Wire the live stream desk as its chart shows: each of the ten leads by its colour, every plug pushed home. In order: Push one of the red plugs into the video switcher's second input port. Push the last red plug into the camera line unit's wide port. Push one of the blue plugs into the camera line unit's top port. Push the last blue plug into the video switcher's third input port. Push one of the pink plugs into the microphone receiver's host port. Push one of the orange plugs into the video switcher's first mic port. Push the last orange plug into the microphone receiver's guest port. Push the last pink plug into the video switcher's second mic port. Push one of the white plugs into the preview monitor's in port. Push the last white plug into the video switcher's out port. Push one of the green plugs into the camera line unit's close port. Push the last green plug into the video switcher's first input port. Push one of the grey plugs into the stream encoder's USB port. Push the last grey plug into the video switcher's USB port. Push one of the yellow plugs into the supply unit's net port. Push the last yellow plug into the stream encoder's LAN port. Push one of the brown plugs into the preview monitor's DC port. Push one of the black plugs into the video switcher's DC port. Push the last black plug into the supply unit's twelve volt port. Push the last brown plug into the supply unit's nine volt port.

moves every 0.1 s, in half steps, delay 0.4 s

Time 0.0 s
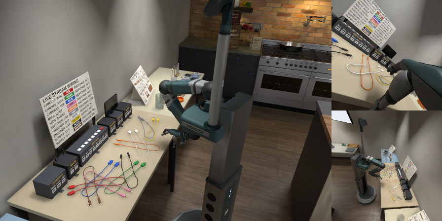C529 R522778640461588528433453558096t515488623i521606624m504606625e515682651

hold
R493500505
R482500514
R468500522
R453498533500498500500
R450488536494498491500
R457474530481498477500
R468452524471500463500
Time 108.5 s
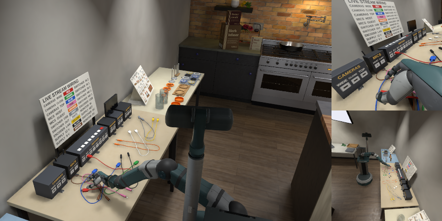C529 R407788542415550485482500598026t515518624i515575625m507543574e517711486

R499528504t500505500i500495500
R500556510t500510500
R500574512500502500500i500495500
R502572512t500503500i500495500
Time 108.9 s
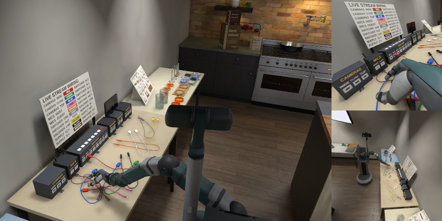C529 R409785541415550485483501598026t515518624i515575625m507543574e519706486

R503552507t500502500i500495500
R502530502t500504499i500493499
R502514491t500502500i500497500
R501504482500498500500t501508498i501491497m500500499
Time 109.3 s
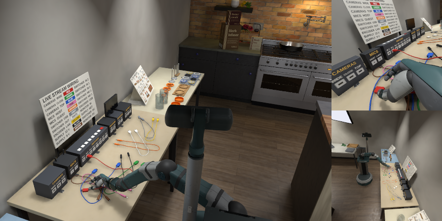C529 R409797543415550485483501599015t515527624i515570626m507543574e517714487

R501502475500496500500t500510497i501488496m500500497
R501502475t500507498i501491497
R501500475500496500500t499493502i499507502m499500502
R500496476t498489503m500500502
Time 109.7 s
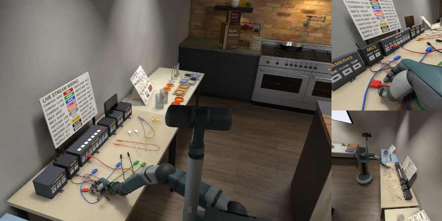C529 R409803542415550485483500599009t516530624i516565625m507543574e516720488

R500486488t498487503i498511503m500500503
R502476502i499504501
R514458508500502500500t500499500i500501500
R526444509t500503500
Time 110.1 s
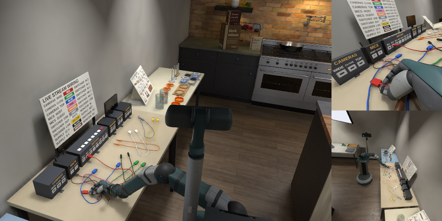C529 R409803537415550483481500598002t516534623i516559624m506543573e515718486

R534438510500504500500
R532442510
R519466505500502500500
R506490501
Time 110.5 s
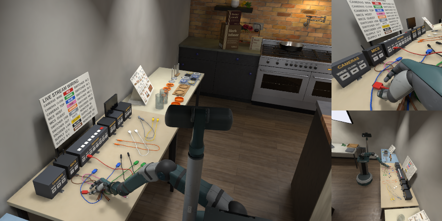C529 R411796537415550484481500598014t515525625i515566625m507543574e517713486

hold
hold
R507492493511494492500t500494500i499506501
R515486481525486481500t500493500i499507501
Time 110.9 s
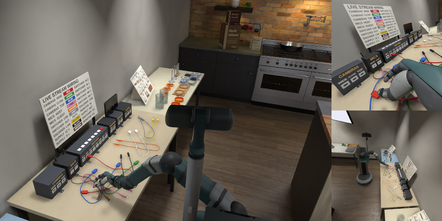C529 R417787539415550486483500599011t515528625i515565625m507543575e521701485

R527476469539476470500i500506500
R535470457552468462500
R538468452559462458500
R537468448561460458500
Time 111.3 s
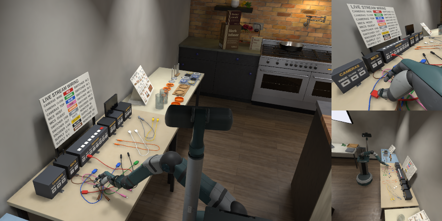C529 R418786538417554486480495598015t515526625i515568626m507543575e521700485

R537468446559458458500
R537470446561456458500
R537472446560454460500
R535474449556456463500
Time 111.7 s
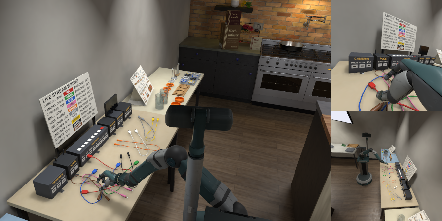C529 R426781530439579495452468582021t515521625i515572625m507543575e526689481

R529478458545464471500
R521486470531474480500
R509494484516486489500
hold
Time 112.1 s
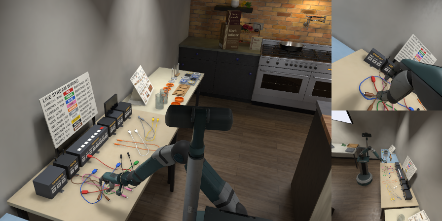C529 R435775520463591518420459544021t515521625i515572625m507543575e533677474

R500500498
hold
hold
hold
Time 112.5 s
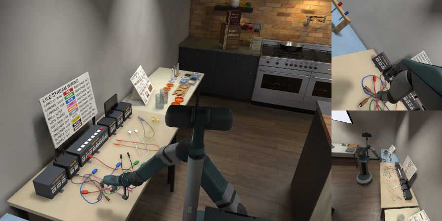C529 R439773515470590531410463522021t515521625i515572625m507543575e537671469

B502500501
B506500504
B513500508
B520500512
B527500515
B534501520
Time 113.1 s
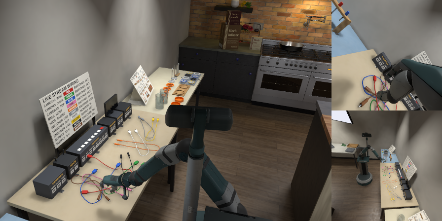C529 R439773515470590531410463522021t515521625i515572625m507543575e537671469

B540501524
R500500500 B546501526
R500500500 B550501528
B555502532
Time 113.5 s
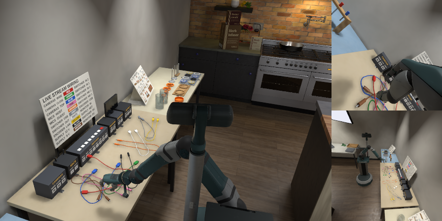C529 R439773518469590530409463519021t515521625i515572625m507543575e538671476

B560502535
B564502535
B567502537
B569503540
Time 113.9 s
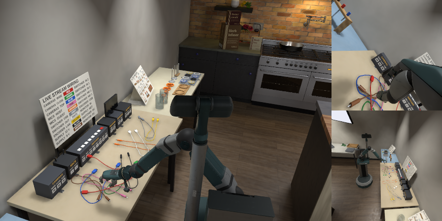C529 R436773525467590527408463512021t515521625i515572625m507543575e538671491

B571503541
B572503540
R500500500 B573503540
B573503541
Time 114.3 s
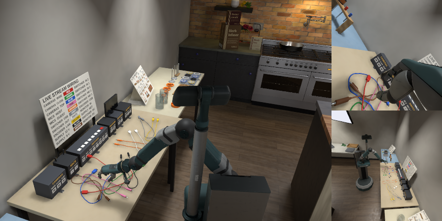C529 R432773536464590524407463502021t515521625i515572625m507543575e537671512

B572503540
B570503539
B567502537
B564502536
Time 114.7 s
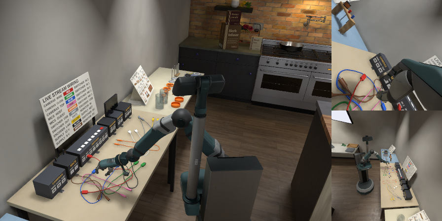C529 R425773546462590519408463490021t515521625i515572625m507543575e533671536

B561502536
B557502533
B552502530
B547502526
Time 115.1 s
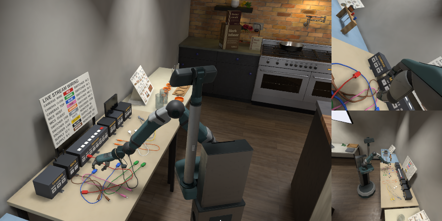C529 R418773556460590514410463479021t515521625i515572625m507543575e526671559

B541501522
R500500500 B535501518
B529501516
R500500500 B523501513
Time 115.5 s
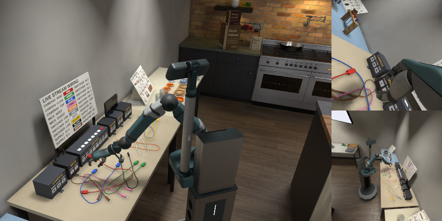C529 R411773563458590510412463470021t515521625i515572625m507543575e518671577

B516501508
B508501504
R502498500 B504501505
B509501513
